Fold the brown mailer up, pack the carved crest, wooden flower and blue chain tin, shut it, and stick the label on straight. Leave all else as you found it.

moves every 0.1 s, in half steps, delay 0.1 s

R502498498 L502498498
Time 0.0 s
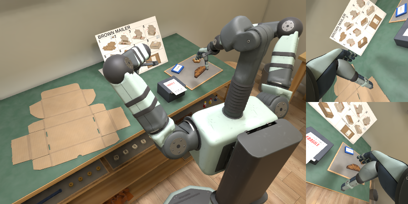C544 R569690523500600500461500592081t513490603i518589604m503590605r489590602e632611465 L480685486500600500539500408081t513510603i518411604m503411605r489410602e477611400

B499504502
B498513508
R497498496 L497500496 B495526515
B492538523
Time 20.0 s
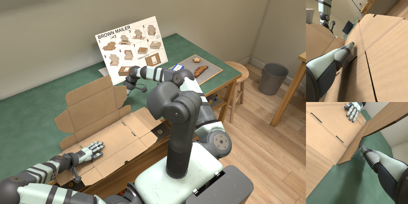C544 R468733486506600501413505451029t551584565i523621581m503629586r485622582e537662454 L433746408514596523443527422026t547413563i523380581m504371585r485379583e408660327

R612468534505518493500t497502498i500501499 Lr499507507
R615484528503516493500t498502498i500502498 Lm497515514r500509508
R610494519503514493500t499502498i500501498 Lr500509508
R572500508i500502498 Lr500506506
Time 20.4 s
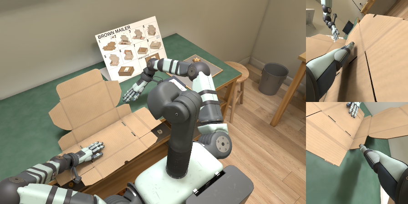C544 R491726494510599503408510463026t546586564i522620582m503629586r485622582e552652453 L433746408514596523444527422025t547413563i522380581m504371585r485379583e408660327

R526500500
Rt501500500i500501498 Li499503503r500505505
Ri500501498
hold
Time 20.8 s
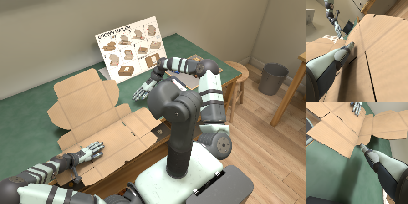C544 R500726496511599504407512466025t547587562i522621582m503629586r485622582e558649452 L433746408514596523444527422025t547413563i522380581m504371585r485379583e408660327

Rt499500500i500501499 Li499503504m497516514r499505505
R498500500i501502498
R496500503
Ri501502498
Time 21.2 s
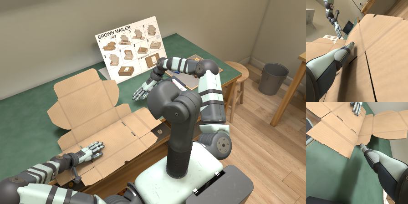C544 R500726496511599503407512466025t547587562i522620582m503629586r485622582e558649452 L433746408514596523444527422026t547413563i522380582m504371585r485379583e408660327

Li500502503r500504504
Ri500501499
Li500502502
R517504477498498502500e528492496 L497510492
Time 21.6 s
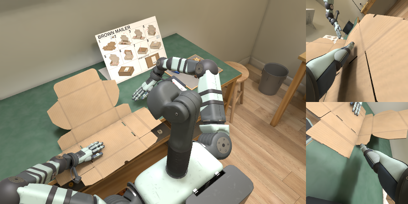C544 R500726496511599503407512466025t546587562i523621581m503629586r485622582e557649452 L433746408514596523444527422026t547413563i523379582m504371585r485379583e408660327

R548508437497494507500e564474481 L497490494m496517514
R570512409496490513500e591468469 L497472494
R578518398494490517500e598478468 L499460494i499500500r499501501
R580526398491492521500e607498471 L496456503488504512500i500499498m499510508r500497497
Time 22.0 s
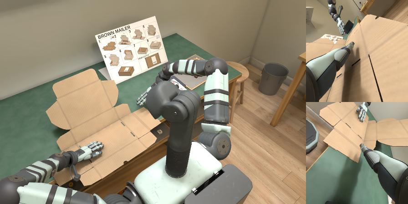C544 R508728485507600502408507463026t546587562i523622580m503629586r485622582e569645448 L433743408513597520444524421021t547413563i522381583m502378592r485382586e410657326

R580532398488494528500e613518472 L490458518480512529500i500498498m501496498r500496496
R580544398483494535500 L486458532473518540500m503490493
R576554398481494539500e588542479 L488458540474522544500m503489492r500498498
R560574409480494541500e557560504 L490460540474522542500m502492493
